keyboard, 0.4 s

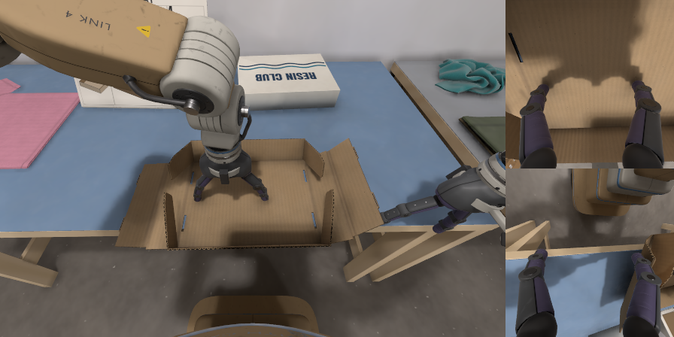R 295 392 171, -26 97 0, -97 -26 -3, 126, tips 0 -75 146, 0 75 146. L -49 420 250, 0 100 1, 100 0 2, 126, tips 0 75 146, 0 -74 147. Base. Head 0 52. Camera 1235, 0 79 62, 100 0 0

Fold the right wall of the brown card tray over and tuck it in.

R> a5 r11 w1 l3 L> x9
